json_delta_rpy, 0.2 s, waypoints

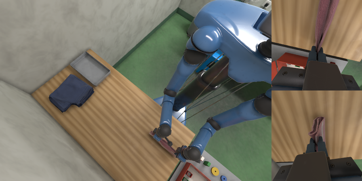R 475 -56 136, 10 5 -99, -100 0 -10, 12. L 472 136 137, 10 -1 -100, -100 0 -10, 8. Base. Camera 656 -215 1178, -32 -18 -93, -64 77 8

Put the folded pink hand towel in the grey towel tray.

{"right": {"position": {"x": -13.5, "y": -19.7, "z": 20.6}, "rotation": {"roll": -0.5, "pitch": -4.2, "yaw": 0.0}, "grip": 0.07}, "left": {"position": {"x": -13.3, "y": -19.0, "z": 21.0}, "rotation": {"roll": -0.8, "pitch": -4.5, "yaw": 0.1}, "grip": 0.07}, "base": {"forward": 0.0, "left": 0.2, "turn_left": 0.0}}
